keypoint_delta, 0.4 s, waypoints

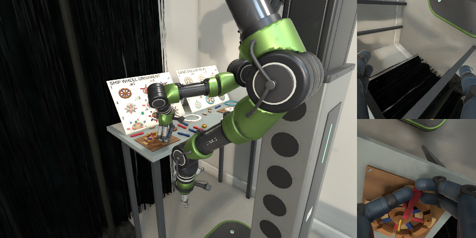R -66 398 794, -2 100 1, -37 0 -93, 5, tips 0 -14 128, 12 7 130, -12 11 131. L 36 517 631, 22 72 66, -41 68 -61, 126, tips 0 75 145, 12 -74 147, -12 -74 147. Base. Camera 1225, -1 35 94, 100 4 0

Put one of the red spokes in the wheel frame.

R501503504496501495500501505t500503501i500497501m500495500 L501500500500499500500499500 B500500500
